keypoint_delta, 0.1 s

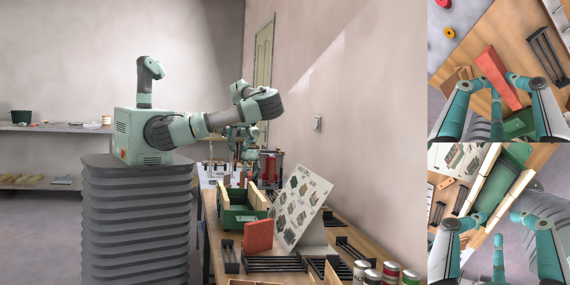R 106 207 1521, -1 100 0, -99 -1 -13, 47, tips 0 -32 147, 27 16 146, -27 15 146. L 205 413 1946, 0 100 0, 99 0 -13, 13, tips 0 21 147, 6 -10 142, -6 -10 142. Base. Camera 517, 1 12 99, 100 -4 0

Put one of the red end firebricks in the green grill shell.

R499500499505500502496500500t500500500i500500500m500500500 L500485500487501502513501499t500472484i491520489m510520489 B500500500
